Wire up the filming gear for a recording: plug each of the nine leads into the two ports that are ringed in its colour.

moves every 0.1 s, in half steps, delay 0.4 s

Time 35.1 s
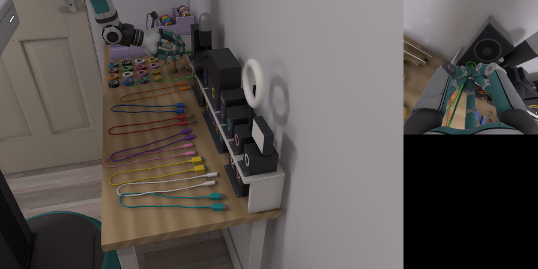C538 R475631553588543520508528404018t500483645i516495645m510514645r489514645l482495645e399509509

R471526404495502517500
R486528399497500519500
R495532395495500520500
R495532395495502520500
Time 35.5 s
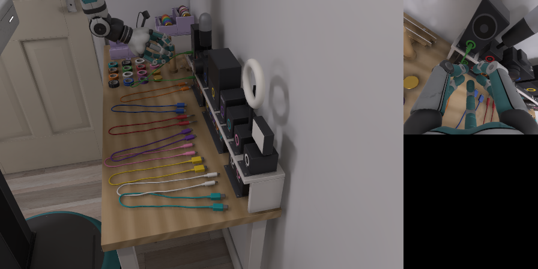C538 R464635539581555518504526404025t500479646i519494646m512517646r488517646l480494646e398502506

R495534398497502519500i501500500
R496536402495500517500
R498544415495500517500
R501548431497500516500
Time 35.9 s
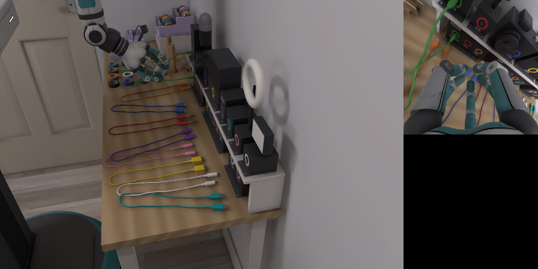C538 R462642517572567516500523403026t500479646i519494646m512517647r488517646l480494646e407499497

R504544450498500511500
R504536466498502509500
R500522482
hold
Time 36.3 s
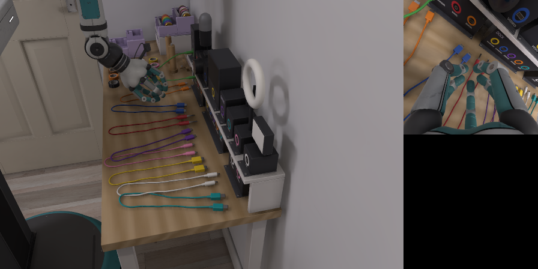C538 R462652498563576514497520402026t500479646i520494646m512517647r488517646l480494646e417503486

hold
hold
R500498497
hold
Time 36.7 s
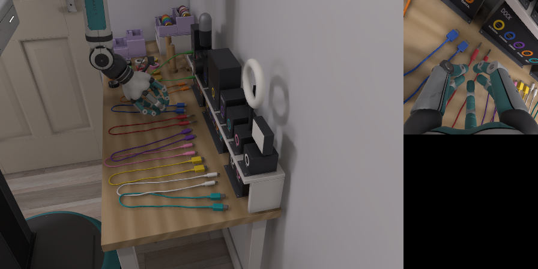C538 R462658494560579512496519402026t500479646i520494646m512517647r488517646l480494646e421507484

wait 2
R514504502501498501500
R530512506
R540518506
R543522506500498500500
R538524505
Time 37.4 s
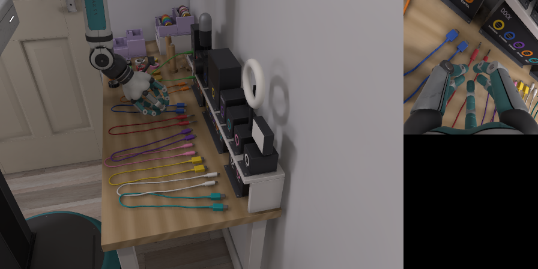C538 R463658494560579513496519402026t500479646i520494646m512517647r488517646l480494646e422507483

R531526504
R520524502
R510520501
R503514500
